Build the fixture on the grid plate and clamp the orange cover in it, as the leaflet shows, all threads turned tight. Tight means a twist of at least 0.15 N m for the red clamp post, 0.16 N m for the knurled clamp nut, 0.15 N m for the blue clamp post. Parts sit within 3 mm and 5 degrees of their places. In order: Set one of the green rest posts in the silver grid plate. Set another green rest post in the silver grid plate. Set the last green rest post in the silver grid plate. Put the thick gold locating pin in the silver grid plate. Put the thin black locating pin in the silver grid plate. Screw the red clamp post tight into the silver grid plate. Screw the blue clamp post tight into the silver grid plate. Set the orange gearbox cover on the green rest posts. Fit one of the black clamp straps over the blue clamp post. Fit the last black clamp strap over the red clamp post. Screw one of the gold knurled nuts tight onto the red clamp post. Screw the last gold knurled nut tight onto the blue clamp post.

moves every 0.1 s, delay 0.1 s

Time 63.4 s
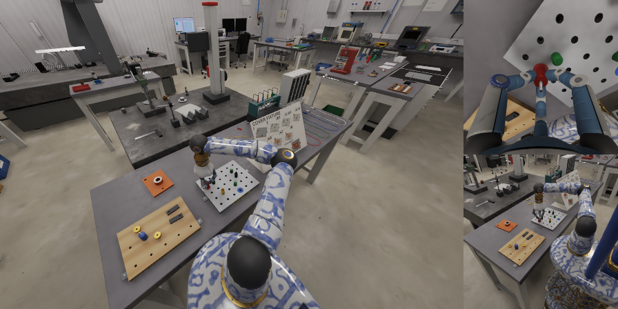C543 R468654371501600501574500433017t500484645i515508644m486508645e547599353

R500502499500557500500e500491498
R500502499500557500500
R500502499499557500500i467481473m531479473e500488497
R500502499499557501500
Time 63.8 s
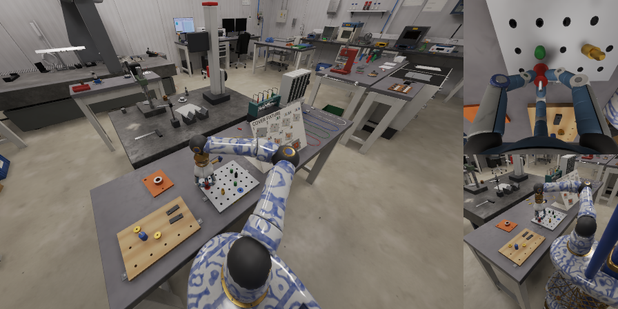C543 R468654371501600502502502400017t500484645i515507644m487508645e547594352

R500502499500557501500e500488496
R500502499500557500500
R500502499499557500500e498487496
R500502499499557500500
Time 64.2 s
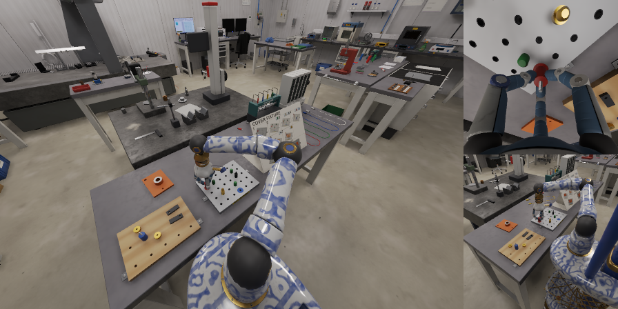C543 R468654371501600501429502429017t500484645i515508644m486508645e547588350

R500502499500557501500e499486495
R500502499500556501500
R500502499500557501500e497485494
R500502498500557500500
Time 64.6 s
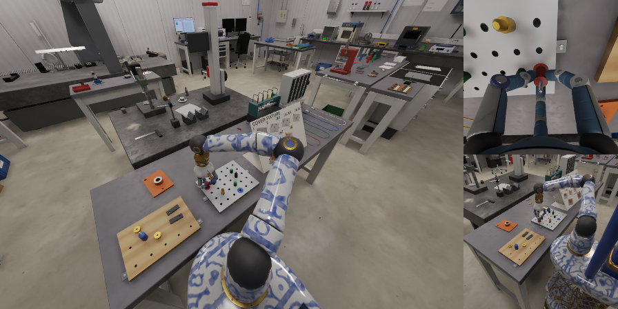C543 R468654371501600501400501502017t500484645i515508644m486508645e546582348

R500502498500557500500e495484494
R500502499500557501500
R500502499500558501500e494483493
R500502499500557501500
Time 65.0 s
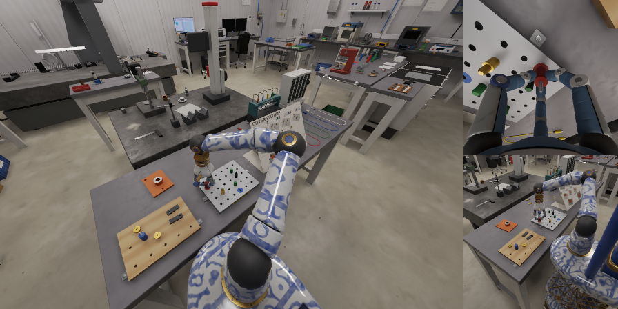C543 R468654371501600502433499574017t500484645i515508644m486508645e543574345

R500503499499557501500e492482492
R500503499500557500500e491482492
R500502499500557500500
R500503499500557500500e488481489
